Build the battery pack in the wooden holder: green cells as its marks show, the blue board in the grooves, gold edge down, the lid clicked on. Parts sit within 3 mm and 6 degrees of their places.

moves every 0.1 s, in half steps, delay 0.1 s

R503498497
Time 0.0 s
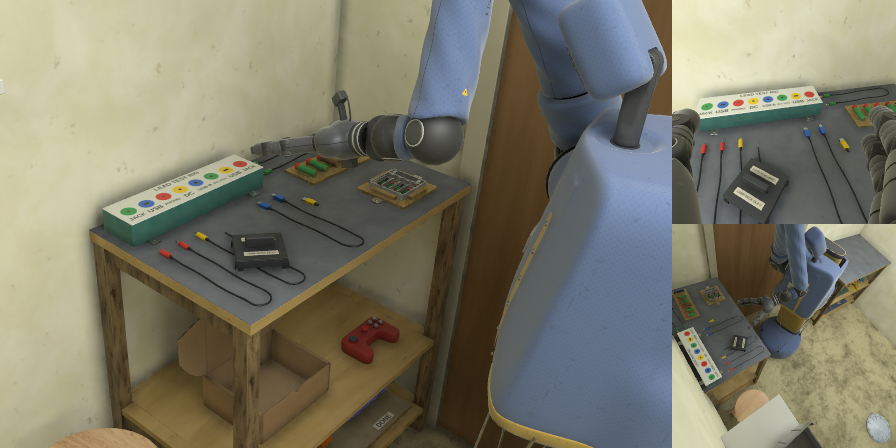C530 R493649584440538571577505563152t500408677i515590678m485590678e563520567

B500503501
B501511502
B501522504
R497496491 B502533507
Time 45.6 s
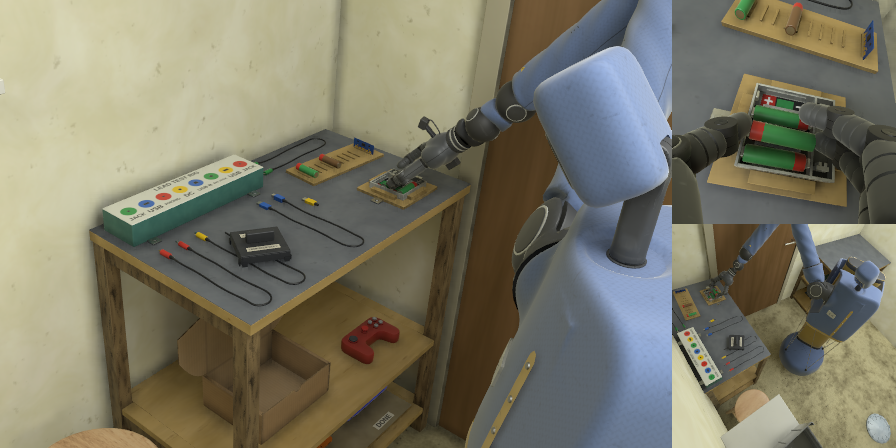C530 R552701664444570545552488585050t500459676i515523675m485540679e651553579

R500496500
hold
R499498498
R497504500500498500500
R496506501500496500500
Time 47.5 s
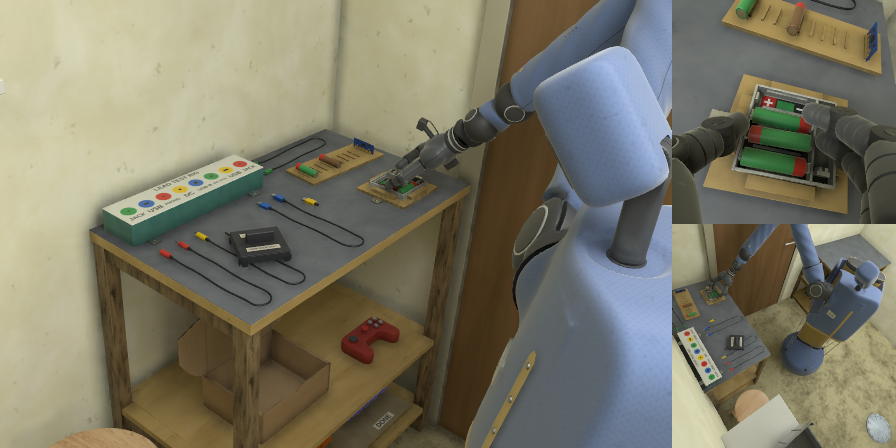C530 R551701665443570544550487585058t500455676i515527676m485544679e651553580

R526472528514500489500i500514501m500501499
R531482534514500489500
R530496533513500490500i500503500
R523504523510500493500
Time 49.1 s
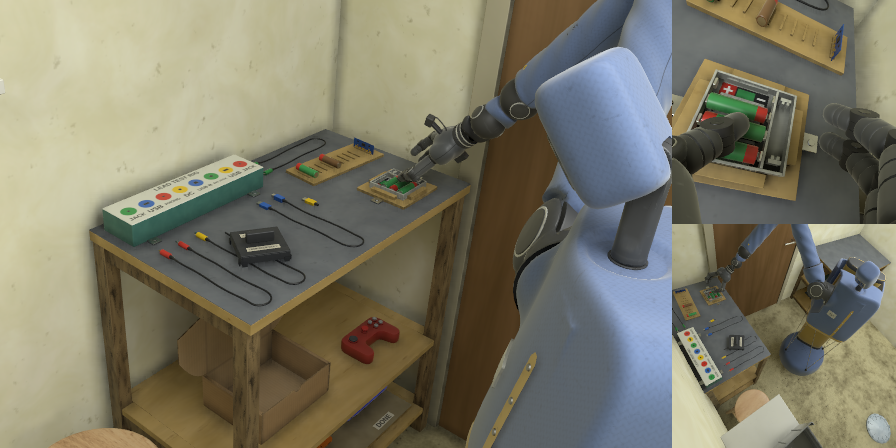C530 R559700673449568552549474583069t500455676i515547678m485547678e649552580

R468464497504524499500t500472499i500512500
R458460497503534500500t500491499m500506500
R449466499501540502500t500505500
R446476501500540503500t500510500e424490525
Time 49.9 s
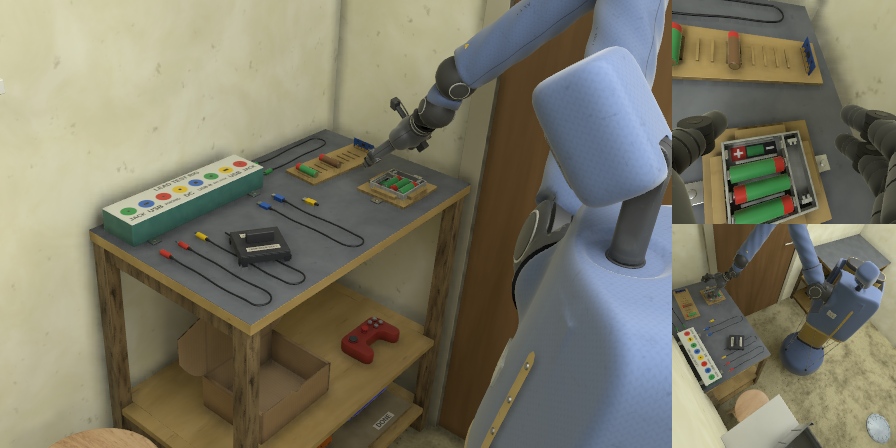C530 R543691675474568569580475554105t500435676i515562678m485562678e630547584

R440494500500540503500e398528550
R443496501500540503500e402540552
R447498503502540503500
R448496504502538503500
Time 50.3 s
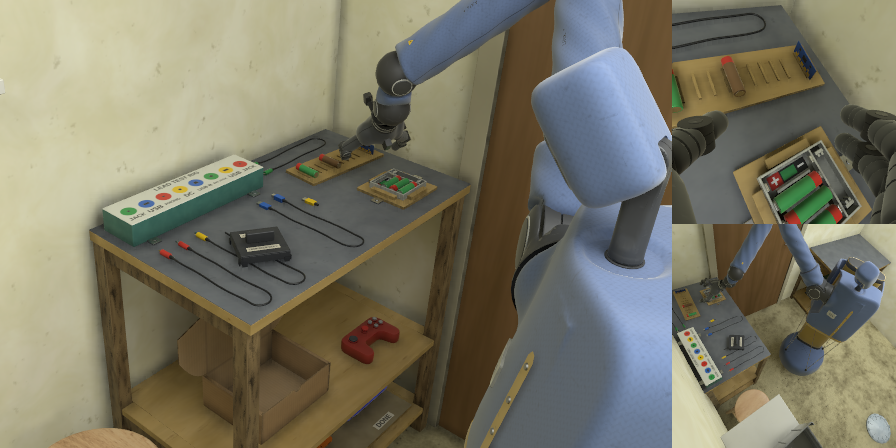C530 R531691676493568573593478529104t500435676i515562678m485562678e610551592

R447496503502536503500
R448496502502536503500
R450496503502536503500
R450498503504536505500
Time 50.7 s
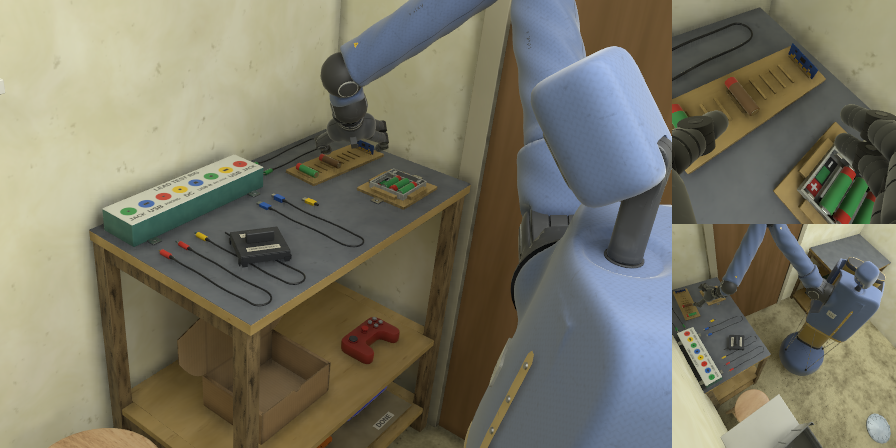C530 R520691677511567573598480503104t500435676i515562678m485562678e587555597

R447498503504536505500
R447500503502536503500
R445502504502538503500
R444506502504538502500
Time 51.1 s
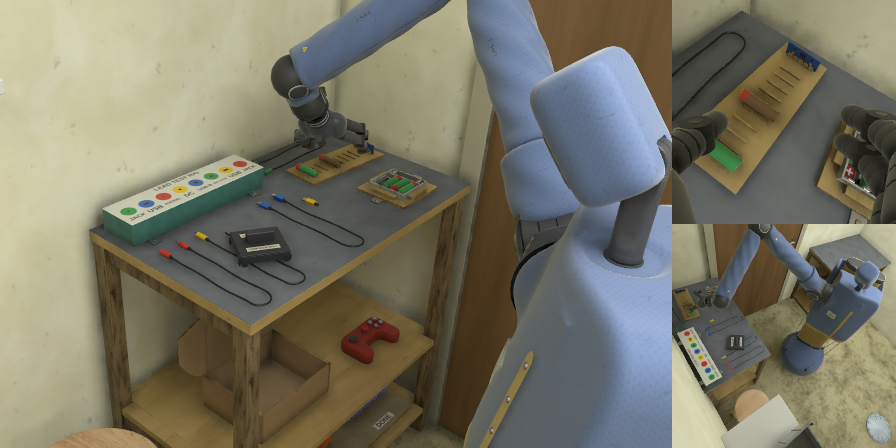C530 R510691679528567569596483477104t500435676i515562678m485562678e564561597

R444512502505538504500
R447518503505540504500
R457524503502536503500e381558475
R471530502501522502500e403544471
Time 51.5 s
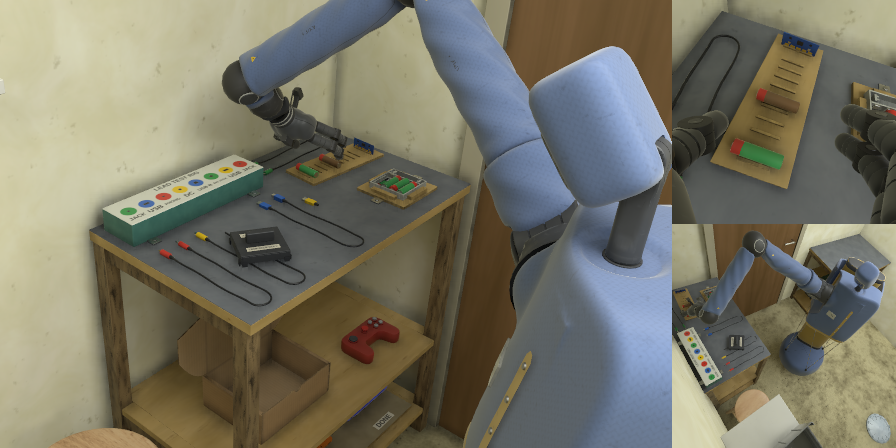C530 R499694680546566560586486450104t500435676i515562678m485562678e539571594

R484524499503510500500
R498512497
hold
hold
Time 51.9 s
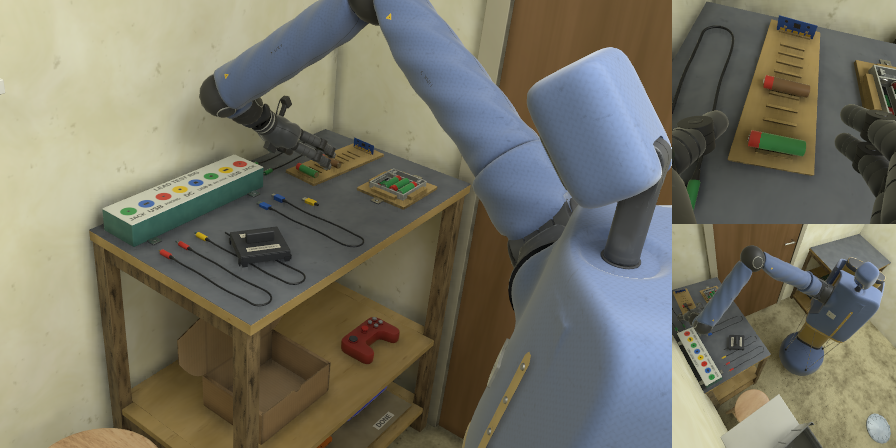C530 R495700680552565555579487441104t500435676i515562678m485562678e526576590

hold
hold
hold
R503494498
hold
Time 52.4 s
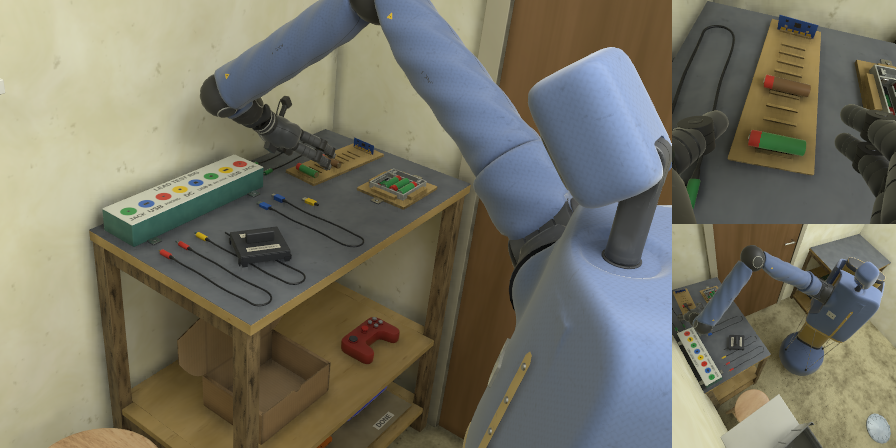C530 R495700680552565555580487441104t500435676i515562678m485562678e526576590

hold
hold
R502512499t500505500i500493500m500493500
R502526499498498501500t500511500i500487500m500488500
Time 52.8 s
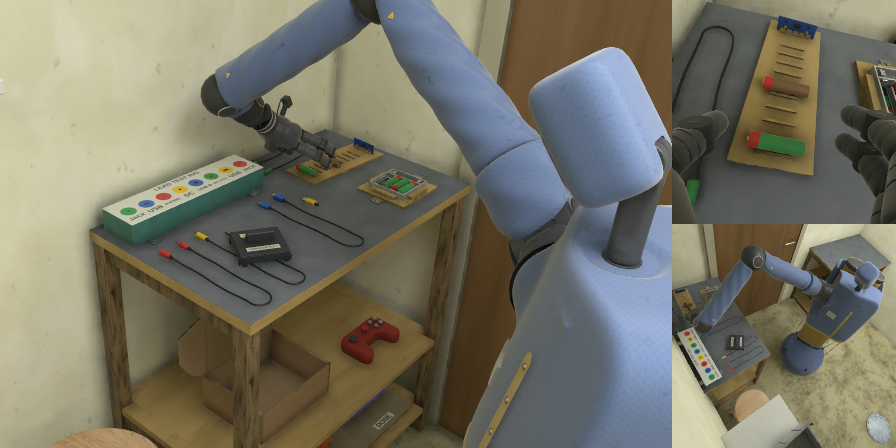C530 R495700680552565555580487441104t500435676i515562678m485562678e527576590

R502532499i500487500m500488500
R500524497t500508500i500488500m500488500
R500514497t500505500i500488500m500488500
Rt500505500i500488500m500488500
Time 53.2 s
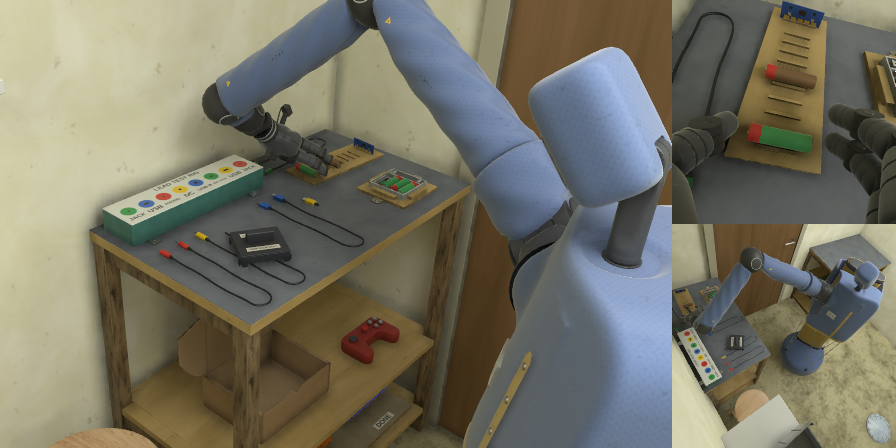C530 R495706680551566555580487442081t500446676i515549678m485550678e526579591

R503498498t500511500i500488500m500488500
Rt500512500i500495500m500495500
Rt500512500i500495500m500495500
Rt500501500i500499500m500496499
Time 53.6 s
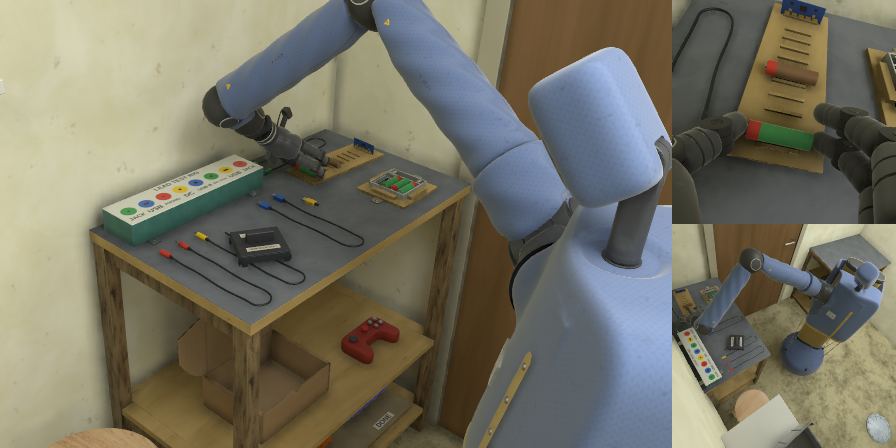C530 R495707680551566555580487442060t500455676i515536678m485538678e526579592

Rt500504499i500495499m500490498
R502494499t500510498i500491498m500485497
R503478498t500513497i500491498
R508460497501498502500t500515497i500492498m500484497
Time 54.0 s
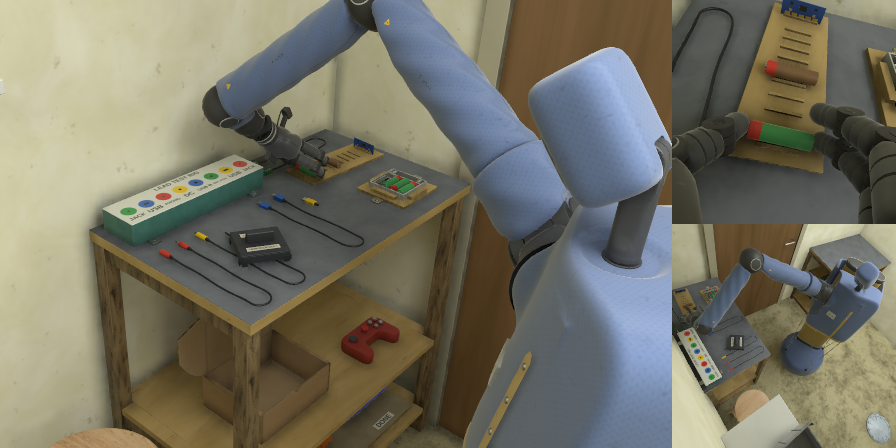C530 R495707680551566555580487442056t500456676i515531677m485538678e526579592

R514452495501486502500i500494499m500483497
R522454493500472500500t500514498m500482497
R530460493500464500500m500481496
R533464490500464500500
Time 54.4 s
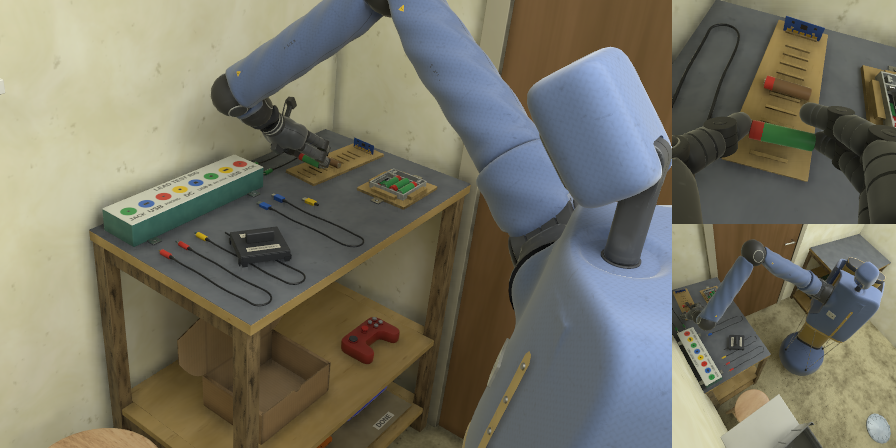C530 R497699680545566560586487450050t500458676i515523675m485539679e534571591

R537470492500464500500e604466524
R538474491499462498500e615474528
R544482492497462500500e617476524
R544484489498464501500
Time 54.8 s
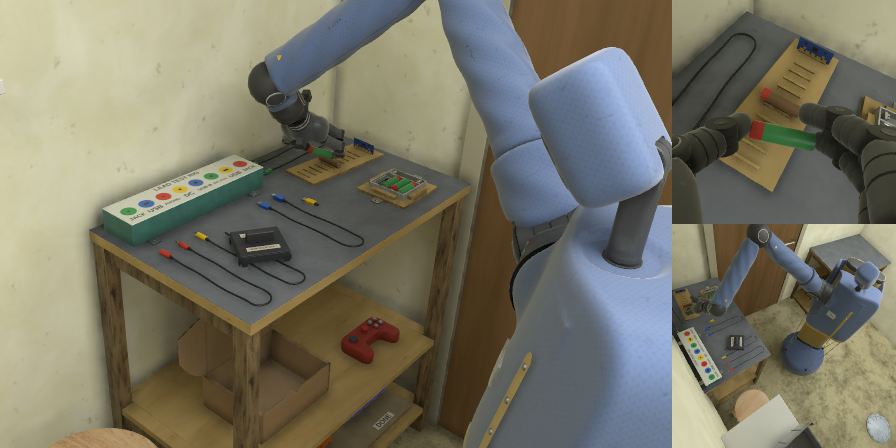C530 R504693679527566570596487475050t500459676i515522675m485540679e556561594

R544486489500464500500
R544490489500464500500t500512498i500501500e599476498
R546494490498464501500e585466483
R546492490498464501500e591470484
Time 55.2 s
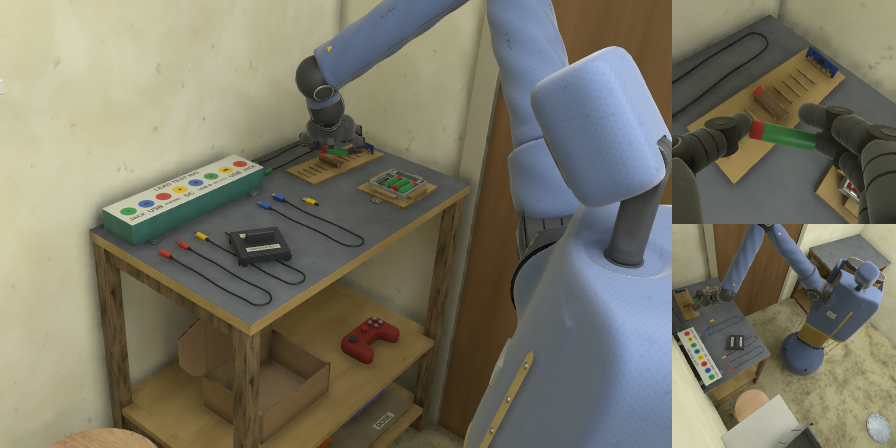C530 R512692677508567574599487501050t500459676i515522675m485540679e579554595

R546494490498464501500
R547496492497464500500
R547500492497464500500
R546500490500464500500
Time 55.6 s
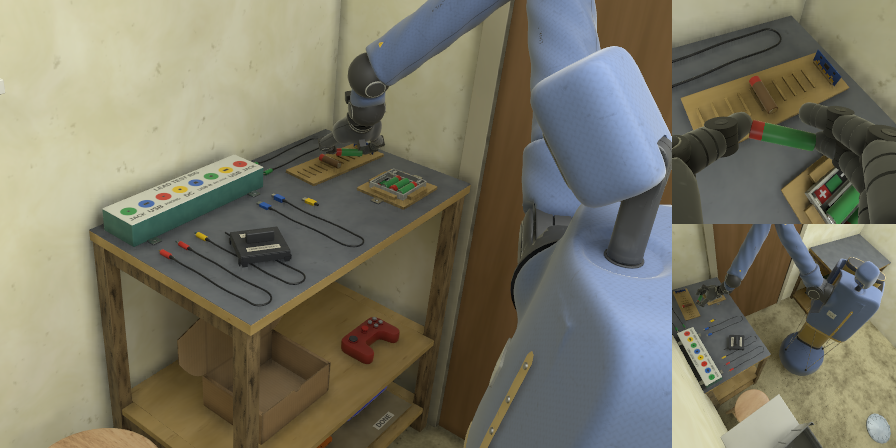C530 R520691675489567573595487527050t500458676i515523675m485539679e600549591

R546500490500462500500
R546500490498462501500
R546504490497462500500
R545508493497462500500
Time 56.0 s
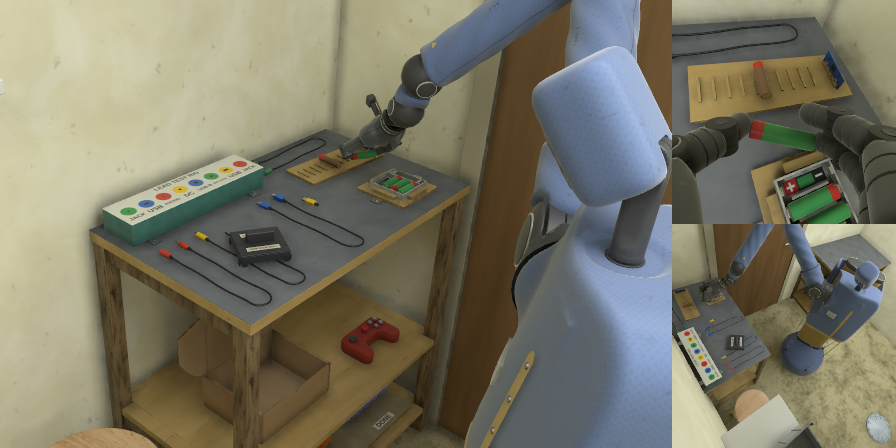C530 R529692674470568567585487551050t500458676i515523675m485539679e624549588

R544510494498462501500
R541514494498462501500
R538520494500462500500
R532526496500462500500e522520509
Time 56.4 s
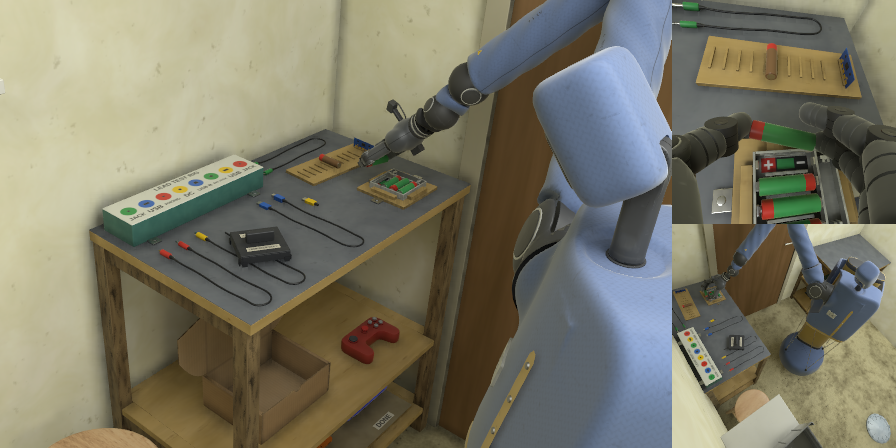C530 R537695672453568556568488572050t500458676i515523675m485539679e640552584

R522528496500470500500e499518516
R513528497500484500500
R505520496500494500500
R503508498
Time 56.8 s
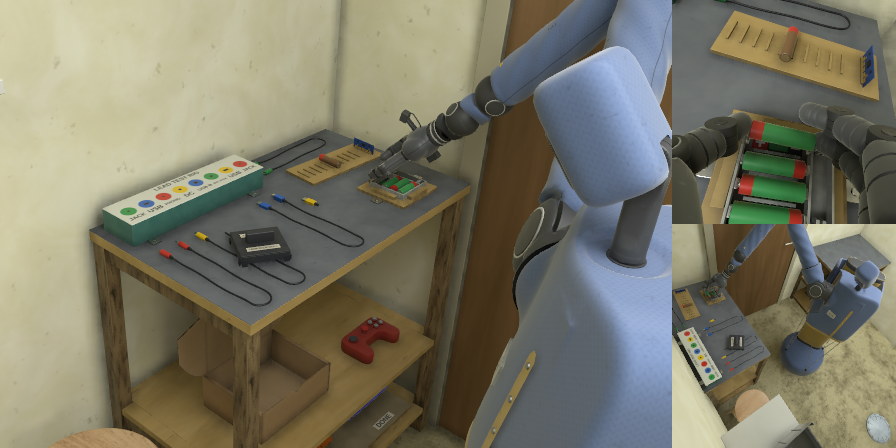C530 R541701672443568546552487584050t500458676i515523675m485539679e643555585

hold
hold
Rt500511498m500482496
R500494497t500505499m500492499
Rt500499500m500501500
